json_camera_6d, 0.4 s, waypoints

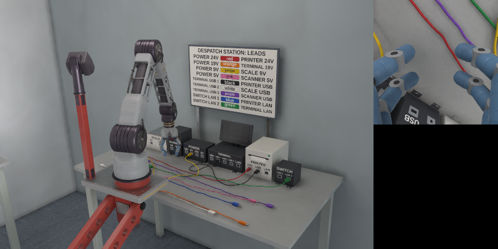R -90 154 2050, 5 95 30, -99 7 -8, 44, tips 19 -30 147, 18 30 147, -18 30 147, -18 -30 147. Base. Camera 1661, -4 -95 -31
{"arm": {"position": [-0.090, 0.154, 2.050], "rotation": [0.098, 0.290, -0.952, -0.994, 0.075, -0.079], "gripper": 0.044, "thumb": [0.019, -0.030, 0.147], "index": [0.018, 0.030, 0.147], "middle": [-0.018, 0.030, 0.147], "ring": [-0.018, -0.030, 0.147]}, "base": [0.000, 0.000, 0.000]}

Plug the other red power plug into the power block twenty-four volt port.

{"arm": {"position": [-0.135, 0.164, 2.053], "rotation": [0.576, 0.221, -0.787, -0.816, 0.211, -0.538], "gripper": 0.044, "thumb": [0.019, -0.030, 0.147], "index": [0.018, 0.030, 0.147], "middle": [-0.018, 0.030, 0.147], "ring": [-0.018, -0.030, 0.147]}, "base": [0.000, 0.000, 0.000]}
